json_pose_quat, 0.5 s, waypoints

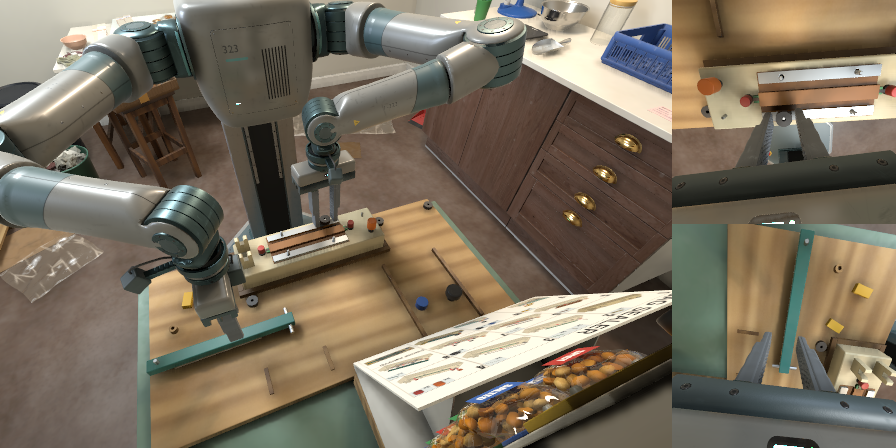R 656 -199 132, 0 0 -100, -100 0 0, 40. L 446 50 99, 0 0 -100, 8 -100 0, 35. Base. Camera 982 -131 688, -63 25 -73, 36 93 0
{"right": {"position": [0.656, -0.199, 0.132], "rotation": [0.001, 0.706, -0.708, 0.001], "gripper": 0.040}, "left": {"position": [0.446, 0.050, 0.099], "rotation": [0.001, 0.999, 0.039, -0.002], "gripper": 0.035}, "base": [0.000, 0.000, 0.000]}

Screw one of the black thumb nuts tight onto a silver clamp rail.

{"right": {"position": [0.656, -0.199, 0.131], "rotation": [0.001, 0.705, -0.709, 0.001]}, "left": {"position": [0.446, 0.051, 0.100], "rotation": [0.002, 0.800, 0.600, -0.002]}, "base": [0.000, 0.000, -0.001]}
